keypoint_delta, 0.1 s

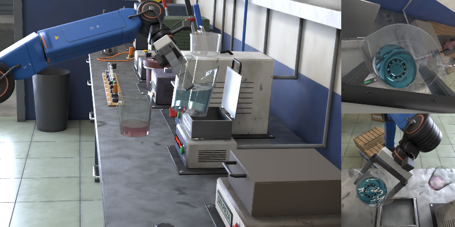R 81 361 1549, 50 66 -57, -31 -47 -82, 118. Camera 603, 1 27 96, 100 -4 0

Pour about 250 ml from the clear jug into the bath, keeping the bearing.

R501501502495495487502500507
